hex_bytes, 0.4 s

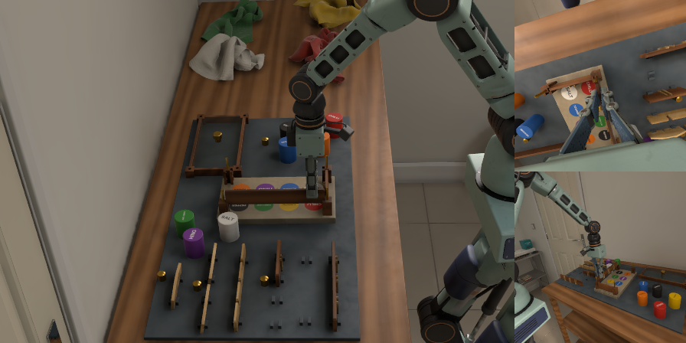R 48 1159 1455, 0 100 0, -6 0 -100, 7. Base. Camera 1261, -4 60 80, 100 7 0

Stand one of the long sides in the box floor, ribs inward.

8018059537F37FF7FEFFD800800800
